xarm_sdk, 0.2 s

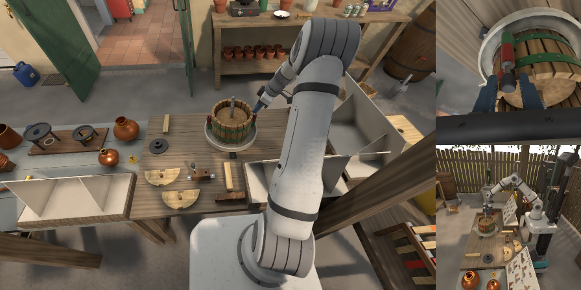R 659 -97 206, 19 32 -93, -87 50 0, 29. Base. Head -5 53. Camera -3 144 819, 60 -5 -80, -8 -100 0
arm.set_servo_cartesian([659.2, -97.2, 205.9, -180.0, 22.0, -119.9])
arm.set_gripper_position(226)
base.move(0.0, 0.0, 0.0)
head.move(-4.7, 53.2)

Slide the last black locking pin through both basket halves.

arm.set_servo_cartesian([658.3, -99.1, 211.6, -179.9, 22.0, -119.9])
base.move(0.2, 0.0, 0.0)
head.move(-4.8, 53.2)
